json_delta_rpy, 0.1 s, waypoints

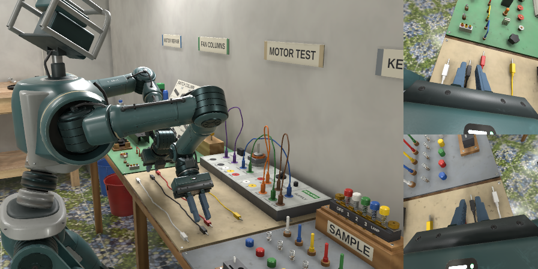R 353 -254 46, 2 -71 -71, -100 -2 0, 22. L 343 192 46, -2 71 -71, 100 3 0, 22. Base. Camera -63 -1224 572, 38 89 -26, 92 -40 -1

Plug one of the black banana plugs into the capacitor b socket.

{"right": {"position": {"x": 0.3, "y": 0.5, "z": -22.0}, "rotation": {"roll": 0.1, "pitch": 0.3, "yaw": -0.7}}, "left": {"position": {"x": 0.0, "y": 0.1, "z": -21.8}, "rotation": {"roll": -0.1, "pitch": -0.3, "yaw": -0.9}}, "base": {"forward": 0.1, "left": 0.4, "turn_left": 0.0}}
